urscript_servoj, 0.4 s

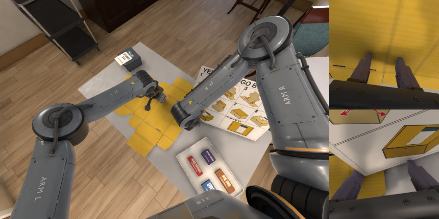R joints 101 18 -139 125 -69 -26 66, 365 -234 825, 26 -33 -91, -78 -63 0, 94. L joints 84 -4 -112 64 -50 1 103, 543 -114 819, 15 -27 -95, 84 54 -2, 50. Torso joints 480. Base. Head -20 69. Camera 213 -19 1508, 34 -13 -93, -35 -94 0
servoj([1.7661, 0.3210, -2.4219, 2.1872, -1.2010, -0.4600, 1.1458]) # right
rq_move(0) # right
servoj([1.4640, -0.0638, -1.9507, 1.1242, -0.8811, 0.0106, 1.8055]) # left
rq_move(119) # left
set_torso([0.480])
set_base([0.000, 0.000, 0.0000])
set_head([-0.3562, 1.2007])

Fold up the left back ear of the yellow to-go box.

servoj([1.7673, 0.3242, -2.4267, 2.2059, -1.2097, -0.4698, 1.1674]) # right
servoj([1.4556, -0.0748, -1.9631, 1.1155, -0.8753, -0.0128, 1.8067]) # left
set_base([0.000, 0.000, 0.0001])
